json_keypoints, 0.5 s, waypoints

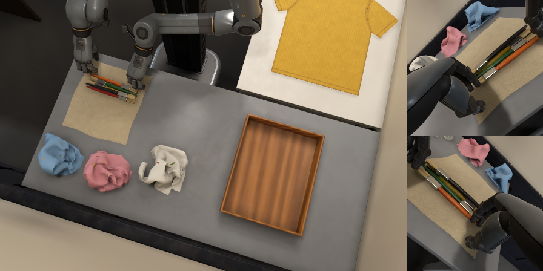R 275 -229 39, 2 1 -100, 99 12 2, 30, tips 17 24 123, 26 70 125, 6 70 125, -15 71 121. L 280 -39 41, 4 0 -100, -99 10 -4, 31, tips 17 -23 124, 26 -70 125, 6 -70 125, -15 -70 121. Base. Camera 647 347 1165, -19 -6 -98, -30 95 0
{"right": {"points": [272.0, -230.0, 158.7, 250.2, -232.4, 38.1, 299.7, -226.4, 39.4], "thumb": [17.1, 23.6, 123.4], "index": [25.6, 69.7, 124.8], "middle": [5.6, 70.0, 124.6], "ring": [-14.7, 70.8, 121.2]}, "left": {"points": [274.9, -38.1, 160.6, 255.0, -36.1, 39.7, 305.2, -41.1, 41.9], "thumb": [16.9, -23.1, 123.9], "index": [25.6, -69.9, 125.0], "middle": [5.6, -70.4, 124.7], "ring": [-14.7, -70.3, 121.0]}, "base": [0.0, 0.0, 0.000]}

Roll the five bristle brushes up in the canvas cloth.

{"right": {"points": [276.9, -229.3, 133.7, 255.1, -231.8, 13.1, 304.8, -225.8, 14.4], "thumb": [17.1, 22.8, 123.8], "index": [25.8, 68.9, 124.3], "middle": [5.6, 69.9, 124.7], "ring": [-15.1, 71.0, 121.2]}, "left": {"points": [277.4, -37.4, 133.2, 257.7, -35.5, 12.2, 307.5, -40.4, 14.4], "thumb": [17.0, -23.8, 123.4], "index": [25.6, -69.8, 125.0], "middle": [5.6, -71.0, 124.7], "ring": [-15.1, -70.2, 121.1]}}
